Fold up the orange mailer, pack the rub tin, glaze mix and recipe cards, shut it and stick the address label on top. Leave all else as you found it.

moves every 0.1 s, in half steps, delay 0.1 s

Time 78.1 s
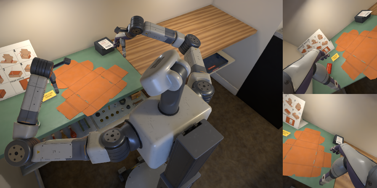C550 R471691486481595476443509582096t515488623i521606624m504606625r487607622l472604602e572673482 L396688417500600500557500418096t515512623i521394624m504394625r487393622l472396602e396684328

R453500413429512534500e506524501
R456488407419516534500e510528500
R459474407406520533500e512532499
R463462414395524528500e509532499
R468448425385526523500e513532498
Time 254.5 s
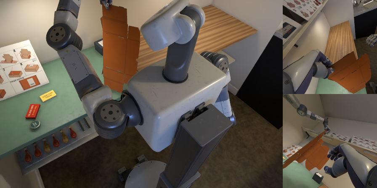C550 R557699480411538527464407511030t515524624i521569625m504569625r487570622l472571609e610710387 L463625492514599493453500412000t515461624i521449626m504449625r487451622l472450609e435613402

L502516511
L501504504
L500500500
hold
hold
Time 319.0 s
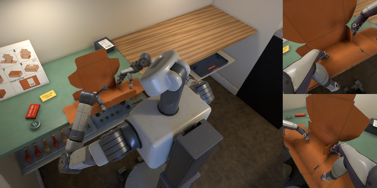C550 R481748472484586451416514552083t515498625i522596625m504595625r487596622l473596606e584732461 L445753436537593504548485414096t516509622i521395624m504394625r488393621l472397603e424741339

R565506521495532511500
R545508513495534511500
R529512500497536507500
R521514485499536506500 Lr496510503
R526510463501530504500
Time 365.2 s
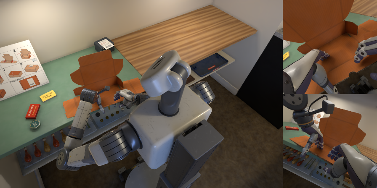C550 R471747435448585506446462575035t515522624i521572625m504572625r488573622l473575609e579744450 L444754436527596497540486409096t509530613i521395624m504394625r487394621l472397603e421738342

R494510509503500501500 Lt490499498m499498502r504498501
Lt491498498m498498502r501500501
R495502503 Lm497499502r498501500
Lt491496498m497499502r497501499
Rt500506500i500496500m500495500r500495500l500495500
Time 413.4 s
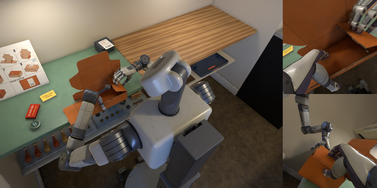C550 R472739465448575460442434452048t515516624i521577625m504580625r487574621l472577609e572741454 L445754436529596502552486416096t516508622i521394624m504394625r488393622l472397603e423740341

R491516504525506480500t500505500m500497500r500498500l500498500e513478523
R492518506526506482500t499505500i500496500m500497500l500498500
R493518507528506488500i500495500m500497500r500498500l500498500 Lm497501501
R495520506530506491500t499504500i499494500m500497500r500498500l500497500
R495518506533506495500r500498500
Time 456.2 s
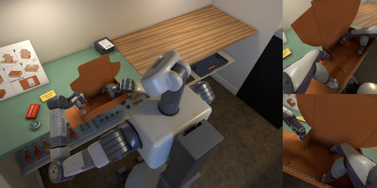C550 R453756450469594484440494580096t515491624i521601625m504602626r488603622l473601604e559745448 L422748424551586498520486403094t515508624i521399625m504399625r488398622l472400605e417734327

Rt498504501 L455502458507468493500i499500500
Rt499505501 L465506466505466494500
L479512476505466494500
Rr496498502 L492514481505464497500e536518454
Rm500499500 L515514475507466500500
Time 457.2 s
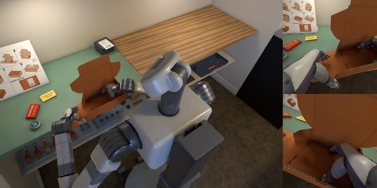C550 R453756450469594484440494580094t515492624i521601625m504602625r487604622l473601604e559745448 L419750412545579541569499427094t515508624i521398625m504399625r488398622l472400605e436742300

L488506549
Rr496497501 L496508551501506497500
L510506554502512496500
L522506553502516496500
Rr496496501 L530506545502514496500
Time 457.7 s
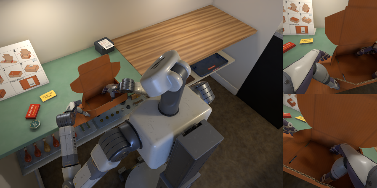C550 R453756450469594484440494580095t515492624i521601625m504602625r487603621l473601604e559745448 L420750425546578542567500426095t514509624i521398625m504399625r488398622l472400605e433745312

L539506536503512498500t503498501
L545506530
L546508529i502500500
Rt500505501 L547508531t505500500
Rr497496502 L540506531t506501500
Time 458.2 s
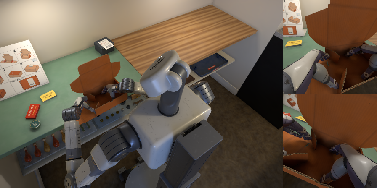C550 R453756450469594484440494580095t514491624i521601625m504602625r487603621l473601604e559745448 L430751433551577539561501420092t512506625i520399625m504399625r488398622l472400605e434748320

L521504520i502499500
L498504504499500498500t502503499
L469502480501500497500t501503499
L441500460502500496500i500499500
L420498446504500495500t499503500
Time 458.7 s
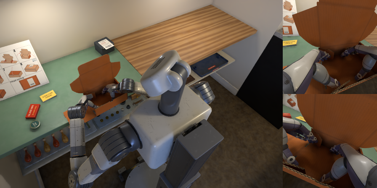C550 R453756450469594484440494580095t515492624i521601625m504602625r488603622l473601604e559745448 L433751435551576539561500420092t518506625i522400626m504399625r488398622l472400605e436749321

L411496440503500493500t499503500e479472441
L416496444503500493500t498501500i499500500
L431496452504500495500t498499500
Rr496495501 L458500473
Lt499499500
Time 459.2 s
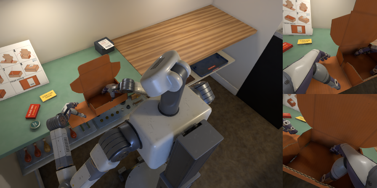C550 R453756450469594484440494580095t515492624i521601625m504602625r488603622l473601604e559745448 L414749420555572542561501420095t516509624i521398626m504399625r488398622l472400605e431742308

Rt499505501
hold
Rr496495502
hold
L496504505
L495506506
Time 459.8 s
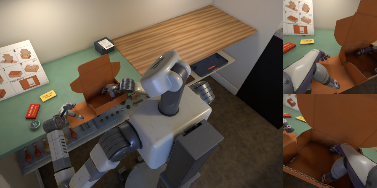C550 R453756450469594484440494580095t515491623i521601625m504602625r488603621l473601604e559745448 L412749419555572542561501421094t515508624i521398626m504399625r488398622l472400605e431741307

L495506506
Rt498505501 L496506505499500498500
hold
hold
L487498477505504489500t500492500i500504500m500507500r500507500l500506503
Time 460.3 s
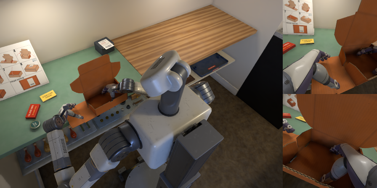C550 R453756450469594484440494580095t515491623i521601625m504602625r488603622l473601604e559745448 L412750419555572542561500420094t515508624i521398626m504399625r488398622l472400605e430742307

L477494453513508479500t500487500i500509500m500512500r500512500l500511504
L471492440518510473500t500488500i500510500m500512500r500512500l500511504
L472492437519510470500t500489500i500509500m500512500r500512500l500509502
L473492436519510470500t500495500i500510500m500505500r500505500
L476494436520506472500t500495500m500505500r500505500
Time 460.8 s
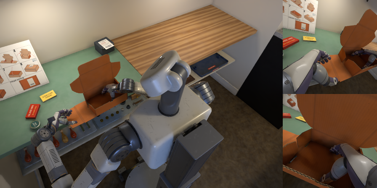C550 R453756450469594484440494580095t515491623i521601625m504602625r487603622l473601604e559745448 L407746405571553546555499416064t515492625i521411626m504415626r488414622l472414609e434741300

L482500442521498474500t500489500i500502500
L489506449519488475500t500498500i500502500
L496510459518480476500t501488499i500507499m500504499
L501512466517476479500t500504500i500502500m500500499
L504514471516474482500i500499500m500499500
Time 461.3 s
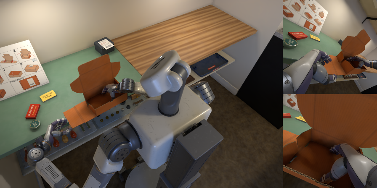C550 R453756450469594484440494580095t515491623i521601625m504602625r487603622l473601604e559745448 L405745391575527560562502422047t515482624i521421625m504419625r488417622l472415609e446745295

Rr496494502 L504514473515472483500i500497500
L504516473515472483500
L506522477513474484500
L505548487511480488500
L505574494506486491500
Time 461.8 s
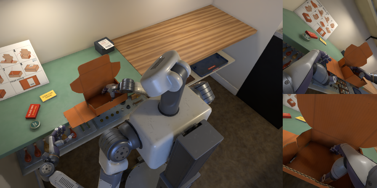C550 R453756450469594484440493580095t515491623i521601625m504602625r487603622l473601604e559745448 L406749384560507580580501440056t515488625i521418625m504418625r488417622l472415609e467751293

L506588505
L511588517
L522560536
L531526549500500500500
L534508554e514500503
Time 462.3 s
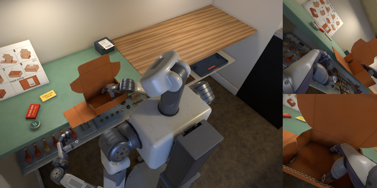C550 R453756450469594485440493580095t515491623i521601625m504602625r487602622l473601604e559745448 L410767388557503582582500443056t515488625i521418625m504418625r488417622l472415609e475756300

L534500550e506496491
Rr496494501 L517480529
L503456512500500500500
L498438504503506508500
L500430507507512517500
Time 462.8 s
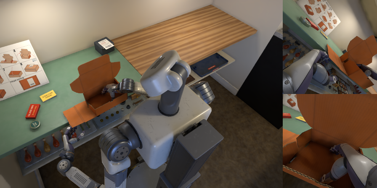C550 R453756450469594484440494580096t515491623i521601625m504602625r487602621l473601604e559745448 L416761396557503582582501443056t515488625i521418625m504418625r488417622l472415609e477756299

L500438514511514524500
L499454520514516527500
Rr497494502 L497468524515518529500
L494478526515520529500
L492482527515520529500
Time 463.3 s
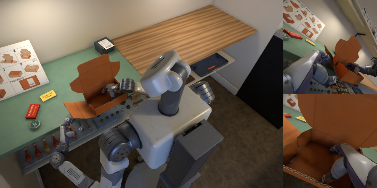C550 R453756450469594484440494580095t515491623i521601625m504602625r487602621l473601604e559745448 L417748399567510574570526433055t515488625i521419625m504418625r488417622l472415609e469756302

L493482529515518529500i500498500
L495482528515518529500
L496484529514518527500i501498500
L497486531512518528500i501498500
L500486532513518530500
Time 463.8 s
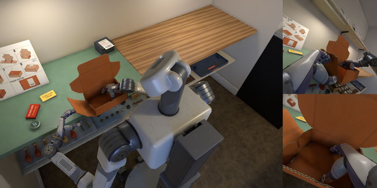C550 R453756450469594484440494580095t515491623i521601625m504602625r487602621l473601604e559745448 L416743405575520563547551428056t515488625i521418625m504418625r488417622l472415609e458757312

L503488532515518529500i500498500
L503488532514518527500i500498500
Rr497494502 L501488533512518528500
L502488535513518530500i500498500
L505490535515518529500
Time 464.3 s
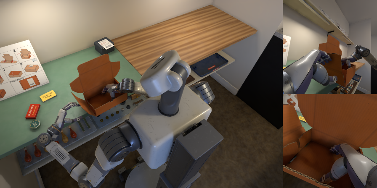C550 R453756450469594484440494580095t515491623i521601625m504602625r487602621l473601604e559745448 L418739412578533554518570431056t515489625i521418625m504418625r488417622l472415609e447755323

L504490534515518529500
L505492533513518530500
L507494532513518530500
L509496530512518528500
L511498531512518528500
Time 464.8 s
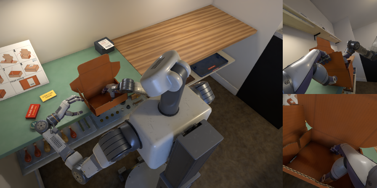C550 R453756450469594484440494580095t515491623i521601625m504602625r488602622l473601604e559745448 L420737420575547546486579441056t515489625i521417625m504418625r488417622l472415609e438752334

L513498530513518530500
L514498531515518529500
L518502534512518528500i500501501
L525504534510516529500
L533510534510516529500i499501500
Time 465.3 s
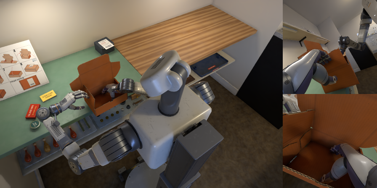C550 R453756450469594485440494580095t515491623i521601625m504602625r488602622l473601604e559745448 L424736427568561541456578455057t515489625i521417626m504418625r488417622l472415609e433747343

L537516533508514526500
L526514524503510515500
L511508512m500497501
Rt498505501 L499504506498500501500i501500500
Lm500497501
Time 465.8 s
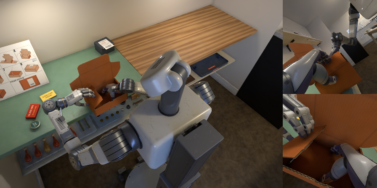C550 R453756450469594485440494580095t515491623i521601625m504602625r488602622l473601604e559745448 L430738431561569538441572463056t515489625i520417625m504419625r488417622l472415609e432746348

L498506504498500501500t500494500i500506500m500505501r500506500l500505500
L499508506495498511500t500496500i500502500m500501500l500506500
L500512507489496522500t501482497i500509499m500506499r500506500l500505500
L499514506485496527500t503467491i500517497m500512497r500504500l500504500
L499514506485496527500t503463488i499520496m500514497r500503500
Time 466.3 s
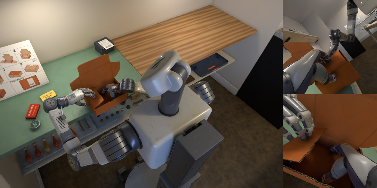C550 R453756450469594484440494580095t515491624i521601625m504602625r488603622l473601604e559745448 L430740432552577536435563459042t515479624i521424625m504421625r488423622l472421610e431746347

L502514506486494529500t502475492i499513497m500507498
L506512508486494529500t502480494i500510498m500506500r500508500l500508500
Rr497494502 L508514509486496529500t501488497i500506499r500508500l500509500
L508516512486496529500t501495499i500503500m500502501
L510520510486494529500t500501501i500500501m500498501
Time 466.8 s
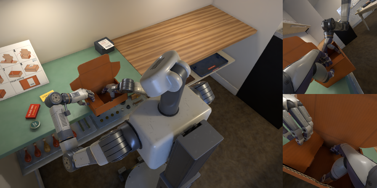C550 R453756450469594485441494580095t515491624i521601625m504602625r487603622l473601604e559745448 L429743431528592526423538448017t516466621i521435624m504434623r488432622l472431610e427743344

L511526512486494529500t500505502i500497501m500497501
Rr497493502 L509532513487496531500m500497501
L505530511487496531500
L503526508487496531500t500499500i500499501m500498501
L503524508487494531500t500501500m500499500
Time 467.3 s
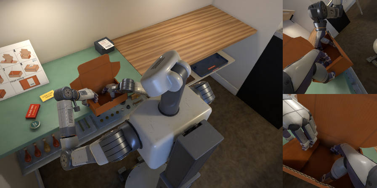C550 R453756450469594485440493580095t515492624i521601625m504602625r487603622l473601604e559745448 L431747432500599516419509442028t515473624i521431625m504431625r488433622l472432610e424740344

Rr497493501 L503526508487494531500i500499500
L502526506486496529500t500501500
L499524506488496528500t500501501
L499520506490494524500t500501500
Rr497493502 L499514506493496514500t500501500
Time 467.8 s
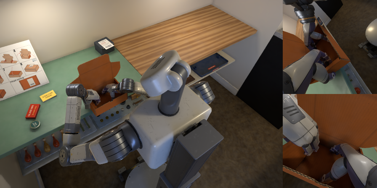C550 R453756450469594484440494580096t515491623i521601625m504602625r488602621l473601604e559745448 L431752433473596504423481439031t515475624i521429625m504430624r488433622l472432610e422738347

L498506504t500503500i501499501m500498501r500494500l500493500
hold
L497504502500500500500m500498501
hold
Lt500495500i500502500m500505500r500505500l500504500
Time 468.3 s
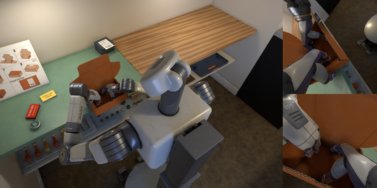C550 R453756450469594484440494580095t515491623i521601625m504602625r488602621l473601604e559745448 L431753433468595502425477438036t515478624i521427626m504428626r488428622l472426610e422738348

L494504502498500501500
L493504500497500502500t500495500m500503499r500505500l500505500
L490502500497500502500t500496500m500500499r500505500l501505500
L490500500497498502500t500496500r500505500l501506500
Rt497505501 L490500500498498504500t500496500r500501500l500506500
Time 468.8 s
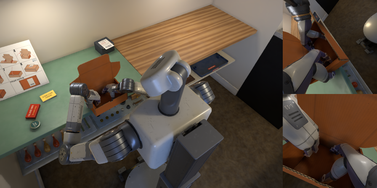C550 R453756450469594484440494580095t515491624i521601625m504602625r488602621l473601604e559745448 L430753432467594501425475439029t515472624i521427626m504429626r488434622l472432610e422738348

Rr497493503 L489502498498498504500t500496500m500501500l500506500
L489502498497500502500t500494498i499507498m500503499r500503499l500498500
L489502498497500502500t500496498i499508498
L489502498498498504500
R500534500495500496500 L489502498498498504500t500497499
